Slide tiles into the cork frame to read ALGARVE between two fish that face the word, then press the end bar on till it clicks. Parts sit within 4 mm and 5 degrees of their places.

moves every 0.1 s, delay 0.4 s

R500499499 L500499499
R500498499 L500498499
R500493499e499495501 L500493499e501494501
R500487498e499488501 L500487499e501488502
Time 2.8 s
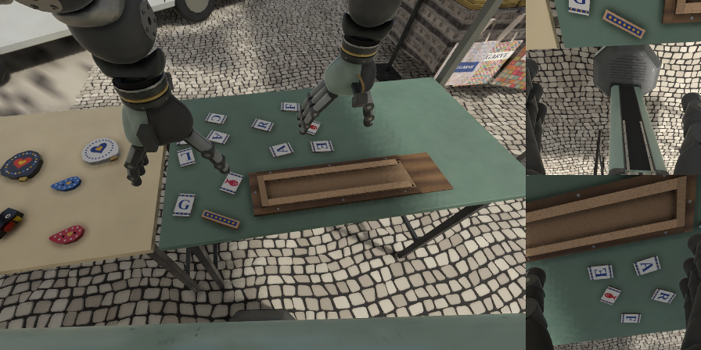C554 R539584350501600501400501497126t500425645i523574647m500574647r477574647e590496297 L462578312500600501600500502126t500576645i523426647m500426647r477426647e395489280 E499554

R500482498e499483502 L500482498e501483502
R500477498e498480501 L500478498e501480501
R500472499e497477500 L500473499e501477499
R500475499e498478501 L500474499e501478500
R500478499e498480501 L500477498e501479501
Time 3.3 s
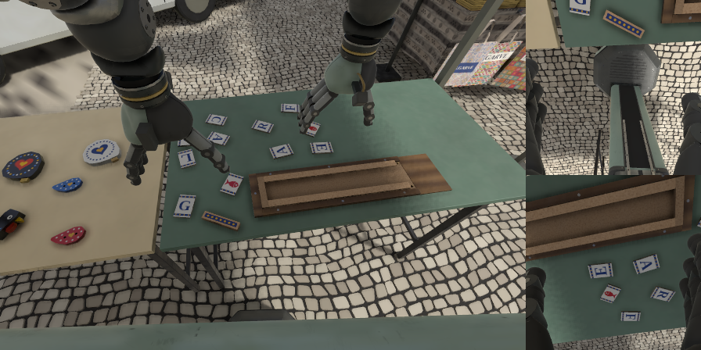C554 R539584350501600500400501497126t500425645i523574647m500574647r477574647e590496297 L462578312500600500600500502126t500576645i523426647m500426647r477426647e395489280 E499554

R500481499e498481502 L501481499e501481502
R500479499e499480501 L501480499e501480502
R501479498e499481501 L500480499e501480502
R500479498e499481501 L500479498e501480501
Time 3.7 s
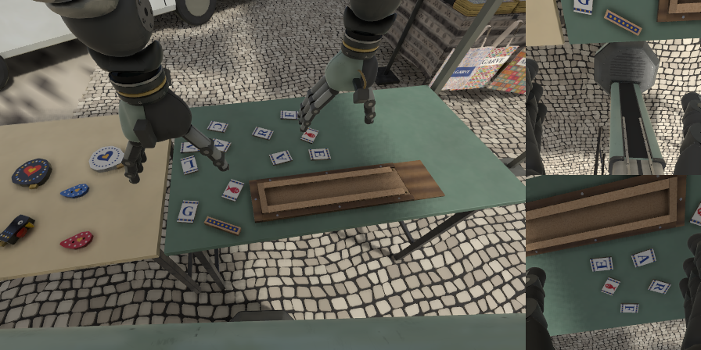C554 R539582350501600501400501497126t500425645i523574647m500574647r477574647e590496297 L462576312500600501600500502126t500576645i523426647m500426647r477426647e395489279 E499554

R500480499e498481502 L500480498e501481502
R500480499e498481502 L500480499e501481502
R500480499e498481502 L500480499e501481502
R500479499e498481501 L500479499e501480501
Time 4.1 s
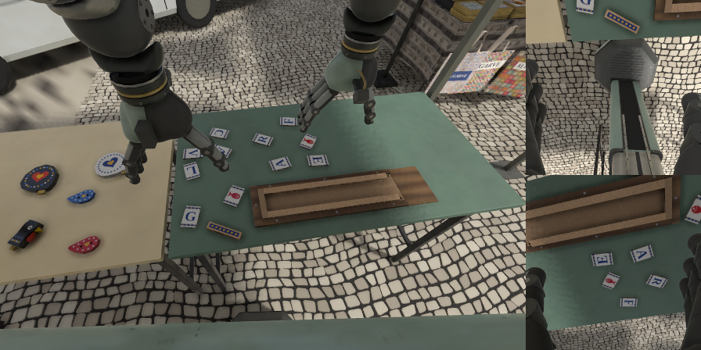C554 R539583350501600500400501497126t500425645i523574647m500574647r477574647e590496296 L462576312500600500600500502126t500576645i523426647m500426647r477426647e395489279 E499554

R500480498e499481502 L500480498e501481502
R500478498e499480501 L500478498e501480502
R500479498e498480502 L500479499e501480502
R500481499e498481502 L500481499e501480502
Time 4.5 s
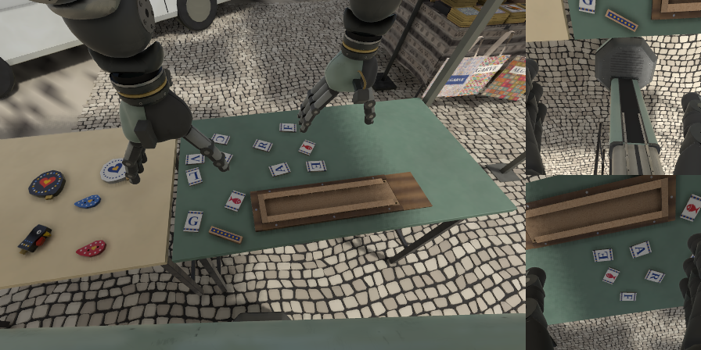C554 R539583350501600500400501497126t500425645i523574647m500574647r477574647e590496297 L462576312500600500600500502126t500576645i523426647m500426647r477426647e395489279 E499554

R500486499e499483503 L500486499e501482504
R500490499e499489503 L500491499e501488504
L500496498
hold
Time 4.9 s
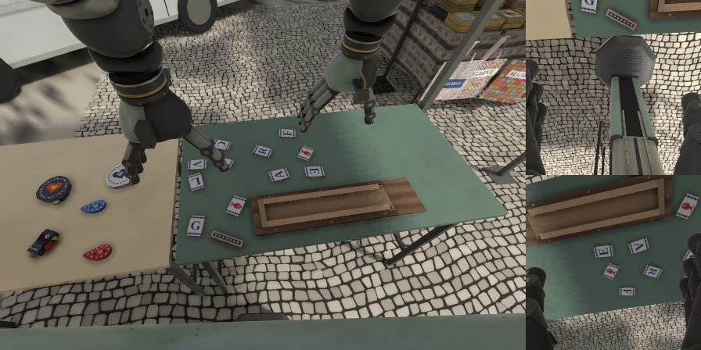C554 R539583350501600500400501497126t500425645i523574647m500574647r477574647e590496296 L462576312500600500600500502126t500576645i523426647m500426647r477426647e395489279 E499554

hold
hold
hold
B501499500
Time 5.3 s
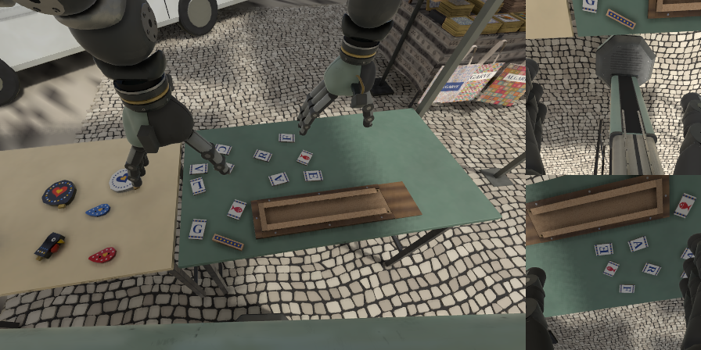C554 R539585350501600500400501497126t500425645i523574647m500574647r477574647e590497297 L462579312500600500600500502126t500576645i523426647m500426647r477426647e395489280 E499554

B503496499
B508490499
B514483498
B520476497
B524470496
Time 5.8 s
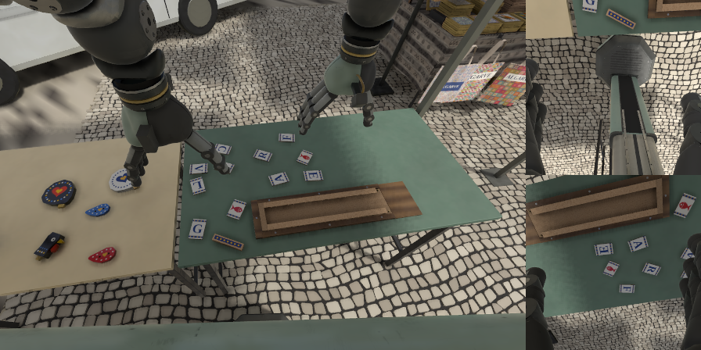C554 R539584350501600500400501497126t500425645i523574647m500574647r477574647e590496297 L462578312500600500600500502126t500576645i523426647m500426647r477426647e395489280 E499554

R505501501 B528465496
B532460495
B535457495
B539452494
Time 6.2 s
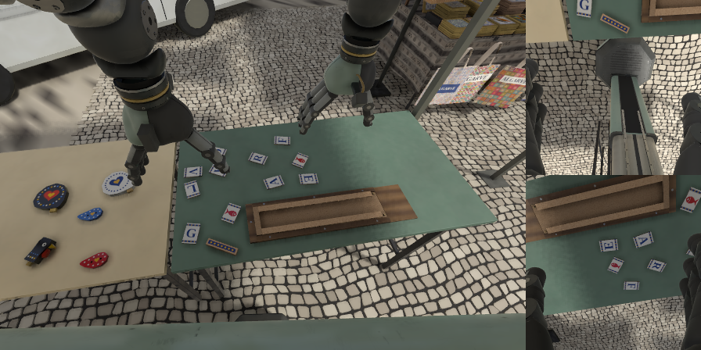C554 R539584351501600501400501497126t500425645i523574647m500574647r477574647e592497299 L463578313501600501600499502126t500576645i523426647m500426647r477426647e397489282 E499554

B541450494
B543447493
B543447494
B544445493
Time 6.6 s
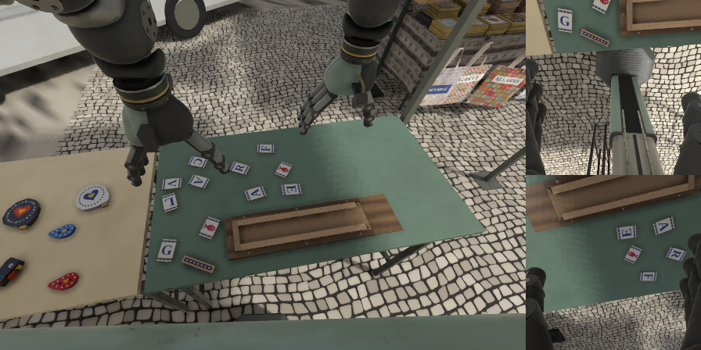C554 R539584350501600500400501497126t500425645i523574647m500574647r477574647e591497297 L462578312500600501600500502126t500576645i523426647m500426647r477426647e395489280 E499554

B544445493
L501499498 B542447493
B541450494
B539452495
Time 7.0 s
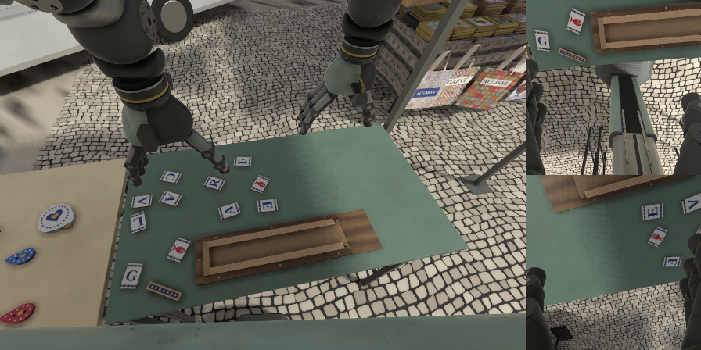C554 R539585350501600500400501497126t500425645i523574647m500574647r477574647e590497297 L462578312500600500600500502126t500576645i523426647m500426647r477426647e395489280 E499554

B536456495
B532461495
B529464495
B524470496
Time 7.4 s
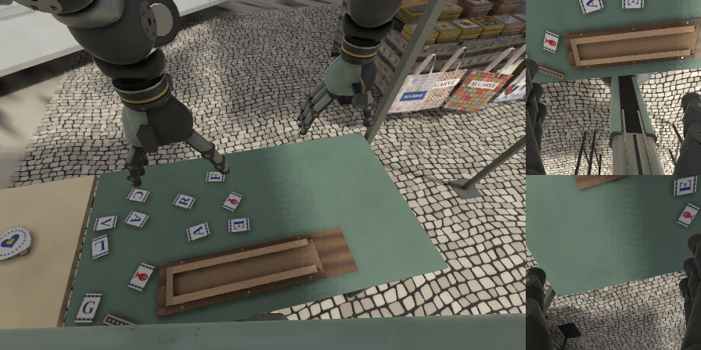C554 R539585350500600500400500497126t500425645i523574647m500574647r477574647e590496297 L462578312500600500600500502126t500576645i523426647m500426647r477426647e394489279 E499554

B520475497
B515482498
B510488499
B504495499
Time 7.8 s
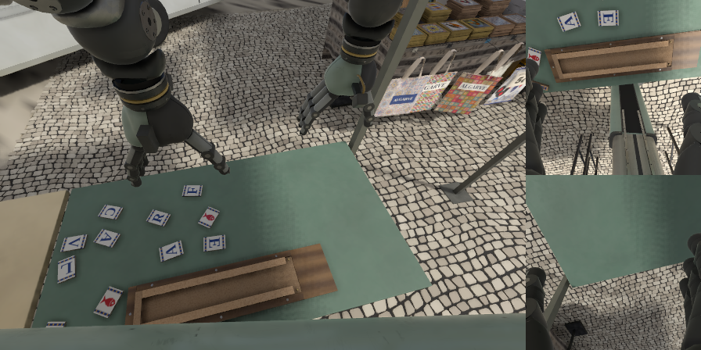C554 R539585349500600500400500497126t500425645i523574647m500574647r477574647e590496296 L462578312500600500600500502126t500576645i523426647m500426647r477426647e394489279 E499554

hold
hold
hold
hold
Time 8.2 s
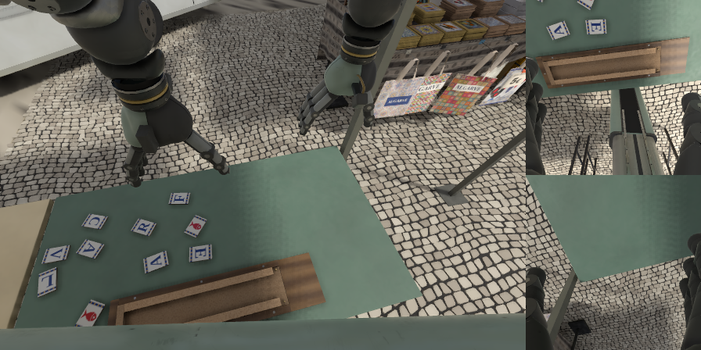C554 R539585349500600500400500497126t500425645i523574647m500574647r477574647e589496296 L462578312500600500600500502126t500576645i523426647m500426647r477426647e393489279 E498554

hold
hold
hold
hold
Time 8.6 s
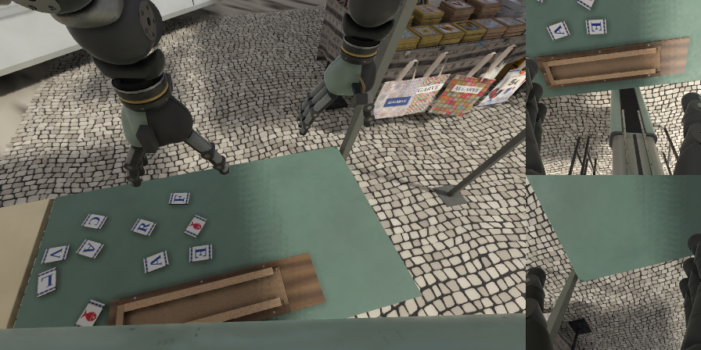C554 R539584350501600501400501497126t500425645i523574647m500574647r477574647e591496297 L463578312500600501600500502126t500576645i523426647m500426647r477426647e395489280 E499554

hold
E505500
E524499
E547498
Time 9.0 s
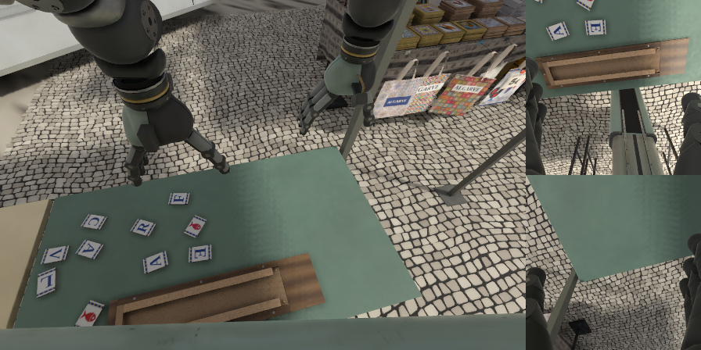C554 R539585350501600500400501497126t500425645i523574647m500574647r477574647e590497297 L462578312500600500600500502126t500576645i523426647m500426647r477426647e395489280 E499554

E562497
E553497
hold
hold
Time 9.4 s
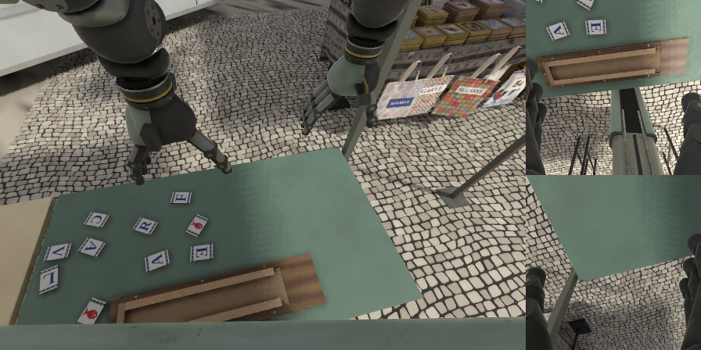C554 R542584349501600501400501500126t500425645i523574647m500574647r477574647e592497295 L465578313500600501600500499126t500576645i523426647m500426647r477426647e396489283 E500554

hold
hold
hold
hold
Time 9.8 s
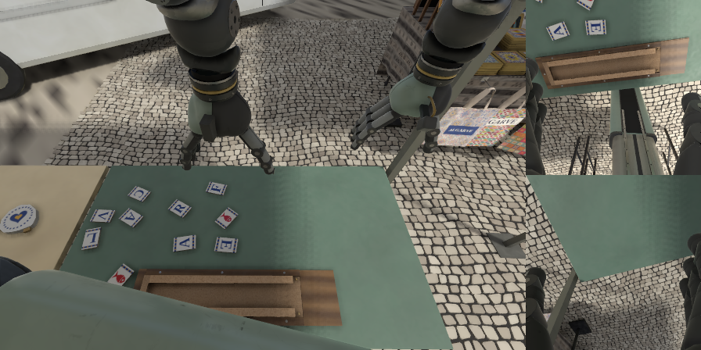C553 R568585335501600500403501523126t500425645i523574647m500574647r477574647e604497271 L484578318500600500597500477126t500576645i523426647m500426647r477426647e411489304 E513553

hold
hold
B500499499
hold
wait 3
